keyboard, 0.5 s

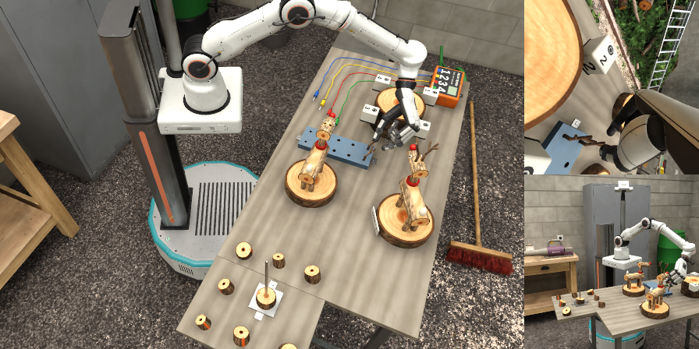R 413 1068 938, -63 71 -31, 67 30 -67, 8, tips 22 45 177, 22 87 178, 8 62 106, -14 57 94, -30 56 85. Base. Camera 2026, 0 80 60, 100 0 0

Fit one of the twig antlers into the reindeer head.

> a4 f8 s2 index 2 0 1
